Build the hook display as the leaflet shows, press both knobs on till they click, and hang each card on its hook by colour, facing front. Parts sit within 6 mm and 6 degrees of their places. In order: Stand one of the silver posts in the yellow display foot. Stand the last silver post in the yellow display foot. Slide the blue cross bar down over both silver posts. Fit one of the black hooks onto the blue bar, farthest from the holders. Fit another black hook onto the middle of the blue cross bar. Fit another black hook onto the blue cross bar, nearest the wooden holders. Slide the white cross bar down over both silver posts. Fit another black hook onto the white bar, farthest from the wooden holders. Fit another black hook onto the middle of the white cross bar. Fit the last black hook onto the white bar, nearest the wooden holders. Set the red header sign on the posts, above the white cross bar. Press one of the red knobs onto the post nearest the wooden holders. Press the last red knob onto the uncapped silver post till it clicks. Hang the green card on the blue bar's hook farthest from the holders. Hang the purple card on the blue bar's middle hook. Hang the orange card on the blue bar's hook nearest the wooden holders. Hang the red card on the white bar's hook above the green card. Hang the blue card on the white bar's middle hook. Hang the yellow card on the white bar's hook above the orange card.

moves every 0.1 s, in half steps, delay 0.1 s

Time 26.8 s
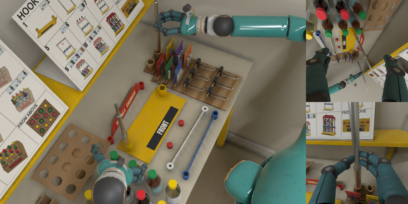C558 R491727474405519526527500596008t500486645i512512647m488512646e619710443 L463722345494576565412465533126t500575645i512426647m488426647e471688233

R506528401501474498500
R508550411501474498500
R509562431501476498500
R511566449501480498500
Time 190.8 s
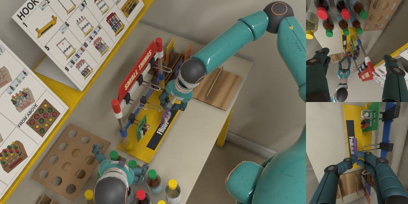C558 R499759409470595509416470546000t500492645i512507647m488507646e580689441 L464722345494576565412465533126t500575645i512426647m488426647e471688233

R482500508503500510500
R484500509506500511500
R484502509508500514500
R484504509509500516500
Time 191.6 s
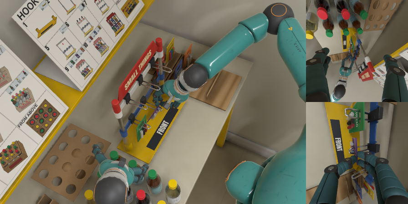C558 R491759413452586517424449541000t500492645i512507646m488507646e581691442 L464722345494576565412465533126t500575645i512426647m488426647e471688233

R483506511511498521500
R486506508510498519500
R492504503
hold
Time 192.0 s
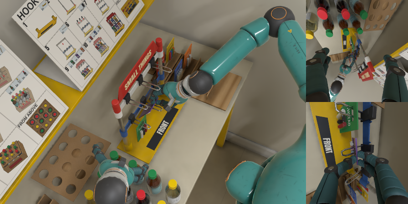C558 R488761415440577522431436535000t500492645i512507646m488507646e583696442 L464722345494576565412465533126t500575645i512426647m488426647e471688233

hold
hold
Rt500511495i500490495m500491496
Rt500504499i500497499m500497499
Rt500499500i500501500m500501500
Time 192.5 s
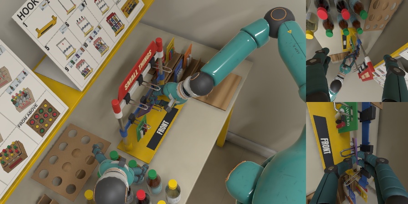C558 R487761415438575523433434534000t500492645i512507646m488507646e583696443 L464722345494576565412465533126t500575645i512426647m488426647e471688233

Rt500498500i500502500m500502500
Rt500497500i500503500m500503500
Rt500496500i500504500m500504500
Rt500491500i500508500m500508500
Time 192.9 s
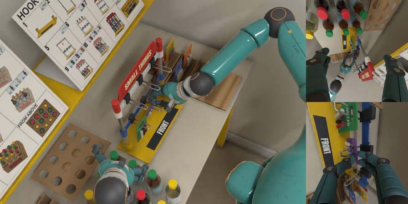C558 R487761415438575523433434534004t500489646i512510647m488510647e583696443 L464722345494576565412465533126t500575645i512426647m488426647e471688233

Rt500493500
Rt500496500
hold
hold
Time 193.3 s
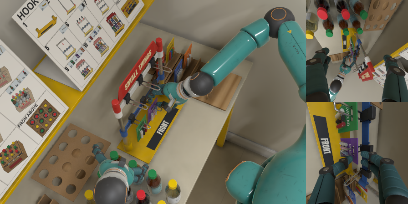C558 R487761415438575523433434534018t500482646i512517647m488517647e583696443 L464722345494576565412465533126t500575645i512426647m488426647e471688233

hold
hold
hold
R514484492
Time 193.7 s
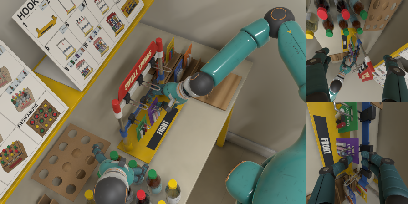C558 R487761415438575523433434534019t500482646i512517647m488517647e583696443 L464722345494576565412465533126t500575645i512426647m488426647e471688233

R529468485
R543460478
R550466476499500497500
R556478494494500489500
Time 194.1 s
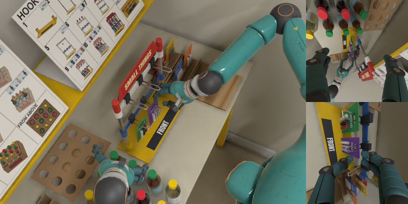C558 R494755412438575523433434534019t500482646i512517647m488517647e587693443 L464722345494576565412465533126t500575645i512426647m488426647e471688233

R559488518490500481500
R565498548488500476500e569458499
R566504573486502475500
R552506593487502478500
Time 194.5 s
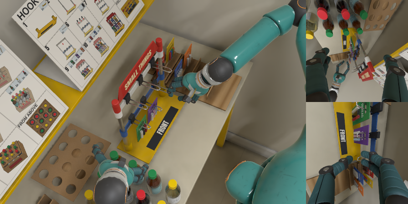C558 R508753418449584517425446538019t500482646i512517647m488517647e598686444 L464722345494576565412465533126t500575645i512426647m488426647e471688233

R537512604490500481500
R524510610493500485500
R520508610493502485500
R515506611495502485500
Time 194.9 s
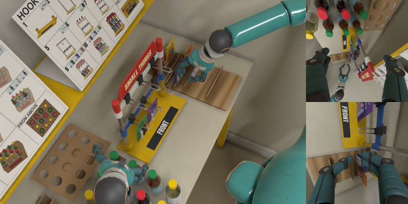C558 R516755440461591511419460543019t500482646i512517647m488517647e610683443 L464722345494576565412465533126t500575645i512426647m488426647e471688233

R514506610496500488500
R513506612496500488500
R511506611494500487500
R511506607496500488500e460512504
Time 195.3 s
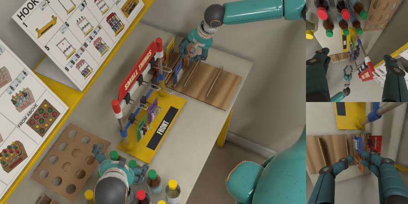C558 R519756464470595508416470545019t500482646i512517647m488517647e609685443 L464722345494576565412465533126t500575645i512426647m488426647e471688233

R511508600497500490500e458514503
R510508581497502492500e458518503
R506512556498502493500e465516502
R502506529
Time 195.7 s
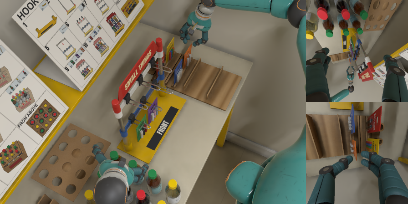C558 R521758483477597504414478546019t500482646i512517647m488517647e600689444 L464722345494576565412465533126t500575645i512426647m488426647e471688233

R501504509
hold
R500500500500500500500
hold
hold
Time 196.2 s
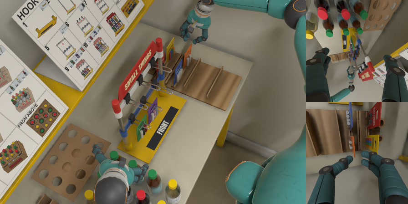C558 R521759485478597505414478546019t500482646i512517647m488517647e597690444 L464722345494576565412465533126t500575645i512426647m488426647e471688233

hold
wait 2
R498522499t500501500i500499500m500499500
R497544497
R497550497
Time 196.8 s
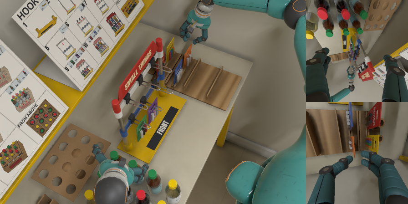C558 R521760485478597504414478546018t500482646i512517647m488517647e597690444 L464722345494576565412465533126t500575645i512426647m488426647e471688233

R496536499502500501500i500499500
R498520499
hold
hold
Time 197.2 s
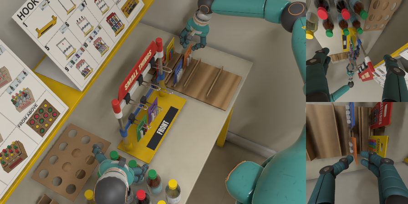C558 R521769484478597505414478546017t500482646i512516647m488516647e596694445 L464722345494576565412465533126t500575645i512426647m488426647e471688233

hold
R500502500t500506500i500495500m500494500
R500504500
Rt500506500i500494500m500494500
Rt500506500i500494500m500494500
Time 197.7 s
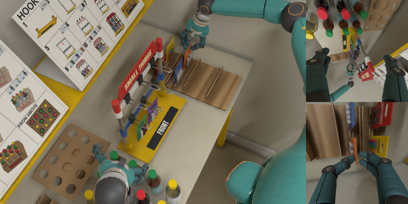C558 R521769484478597505414478546007t500487646i512512647m488512647e596694445 L464722345494576565412465533126t500575645i512426647m488426647e471688233

Rt500506500i500494500m500494500
R500498500t500505500i500494500m500494500
R502490501t500506497i500496498m500495498
R502482501t500511493i500491495m500491495
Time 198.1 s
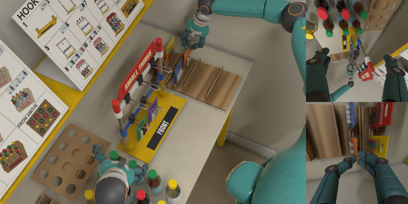C558 R521769484478597505414478546000t500491647i512508648m488508648e596694445 L464722345494576565412465533126t500575645i512426647m488426647e471688233

R501466498t500516490i500488493m500488493
R501454496t500515492i500489494
R503450499t500516493i500488495
R505450498m500488495
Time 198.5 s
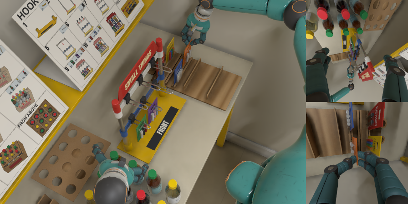C558 R521761484478597505414478546000t500492645i512507646m488507646e597691444 L464722345494576565412465533126t500575645i512426647m488426647e471688233

R513446482501500498500
R522444464501500496500
R524452438503500499500e548462493
R519466417
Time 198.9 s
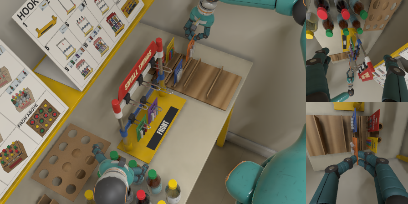C558 R524750479479598506414479546000t500493645i512507647m488507647e603686444 L464722345494576565412465533126t500575645i512426647m488426647e471688233

R506484401501500503500
R491502396
R478516395500500504500
R467524395500500506500
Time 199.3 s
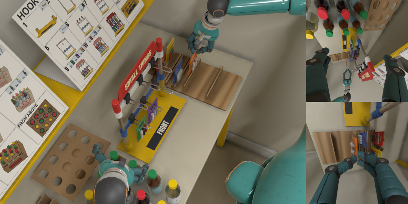C558 R525747461478597508414477546000t500493645i512507647m488507647e611681442 L464722345494576565412465533126t500575645i512426647m488426647e471688233

R464530398
R460534403500500504500e460504504
R458536409500502506500
R458532420500502506500
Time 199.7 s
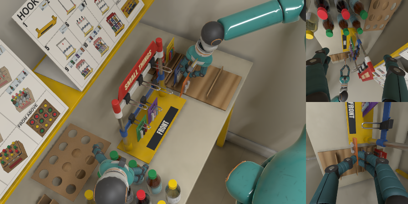C558 R516754436473596509415472545000t500493645i512507647m488507647e605682443 L464722345494576565412465533126t500575645i512426647m488426647e471688233

R465528446499500504500
R470516473
R484506492
R494502498
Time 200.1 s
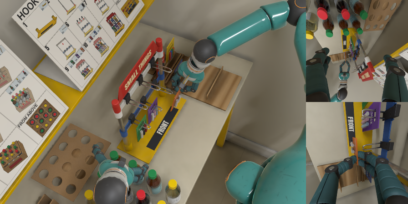C558 R509759426471595508416470546000t500493645i512507647m488507647e596685443 L464722345494576565412465533126t500575645i512426647m488426647e471688233

hold
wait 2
R492502505501502503500
R484504509502504505500
R479504509503502508500
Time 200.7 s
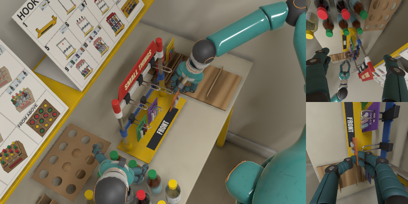C558 R508759427470595509417470546000t500493645i512507647m488507647e595685443 L464722345494576565412465533126t500575645i512426647m488426647e471688233

R482502508506500511500
R484502509508500514500
R486504510509500516500
R483504511512498520500
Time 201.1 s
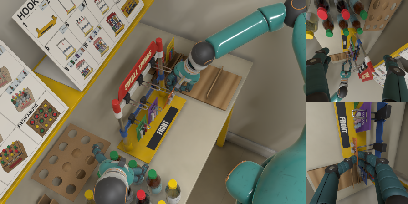C558 R504759429463592513420462546000t500493645i512507647m488507647e594687443 L464722345494576565412465533126t500575645i512426647m488426647e471688233

R481504510513498522500
R480506512512496524500
R480508514514496525500
R484508513513496522500
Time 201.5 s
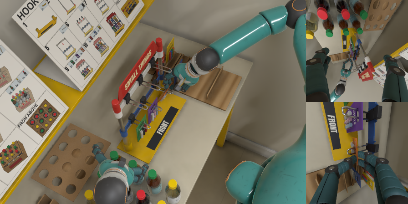C558 R500760431451585519425448541000t500493645i512507647m488507647e597689444 L464722345494576565412465533126t500575645i512426647m488426647e471688233

R486506508510498519500
R492502503
hold
hold
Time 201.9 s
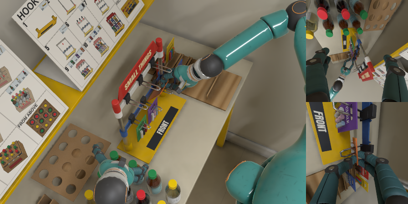C558 R497761433439575524433434535000t500493645i512507647m488507647e598692445 L464722345494576565412465533126t500575645i512426647m488426647e471688233

hold
Rt500508496i500493497m500493497
Rt500501500i500499500m500499500
Rt500499500i500502500m500502500
Rt500498500i500503500m500503500
Rt500497499i500504499m500504499
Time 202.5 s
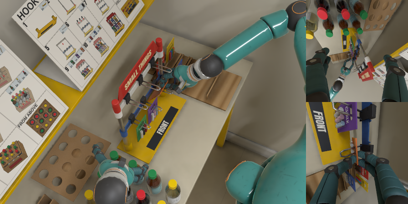C558 R497761433439575524433434535001t500491646i512509647m488509647e598692445 L464722345494576565412465533126t500575645i512426647m488426647e471688233

Rt500492499i500507499m500507499
Rt500491500i500507500m500507500
Rt500494500
hold
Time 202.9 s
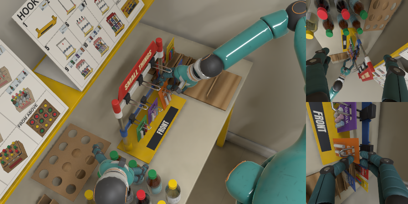C558 R497761433439575524433434535016t500483645i512516646m488516646e598692445 L464722345494576565412465533126t500575645i512426647m488426647e471688233

hold
hold
hold
hold
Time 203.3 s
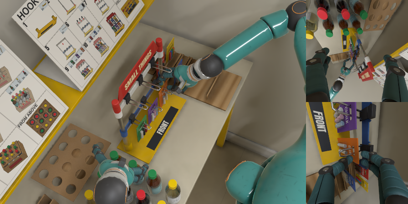C558 R497761433439575524433434535018t500482645i512517647m488517647e598692445 L464722345494576565412465533126t500575645i512426647m488426647e471688233

hold
hold
hold
hold
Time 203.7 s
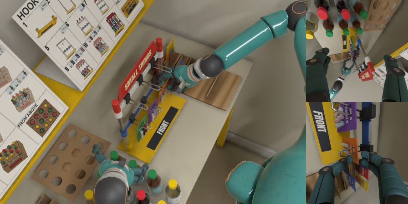C558 R497761433439575524433434535018t500482645i512517647m488517647e598692445 L464722345494576565412465533126t500575645i512426647m488426647e471688233

hold
R511486494
R525470486
R538462480e536470496
